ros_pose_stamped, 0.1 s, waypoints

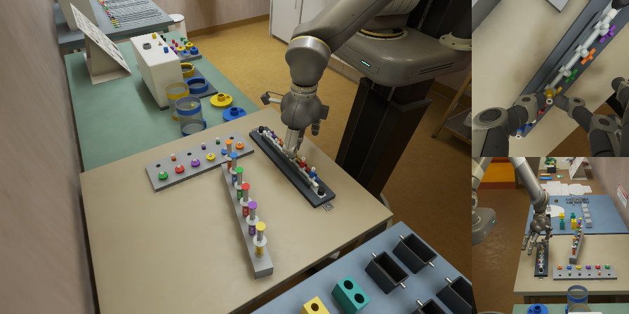R 401 164 82, 0 0 -100, -74 -67 0, 9, tips 0 -18 175, 30 95 176, 0 14 178, -30 99 175. Base. Camera 727 634 599, -22 -68 -70, -94 34 -4
pose: {position: {x: 0.4013, y: 0.1639, z: 0.0818}, orientation: {x: -0.914, y: 0.406, z: 0.002, w: 0.001}}
gripper: {position: 0.0091}
thumb: {thumb_x: 0.0000, thumb_y: -0.0183, thumb_z: 0.1753}
index: {index_x: 0.0303, index_y: 0.0948, index_z: 0.1761}
middle: {middle_x: 0.0000, middle_y: 0.0142, middle_z: 0.1778}
ring: {ring_x: -0.0303, ring_y: 0.0990, ring_z: 0.1749}
base: {forward: 0.0000, left: 0.0000, turn_left: 0.000}

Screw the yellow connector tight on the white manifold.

pose: {position: {x: 0.4018, y: 0.1622, z: 0.0977}, orientation: {x: -0.916, y: 0.401, z: 0.002, w: 0.001}}
gripper: {position: 0.0200}
thumb: {thumb_x: 0.0000, thumb_y: -0.0243, thumb_z: 0.1753}
index: {index_x: 0.0303, index_y: 0.1038, index_z: 0.1721}
middle: {middle_x: 0.0000, middle_y: 0.0222, middle_z: 0.1778}
ring: {ring_x: -0.0303, ring_y: 0.1060, ring_z: 0.1709}
base: {forward: -0.0002, left: 0.0000, turn_left: 0.000}
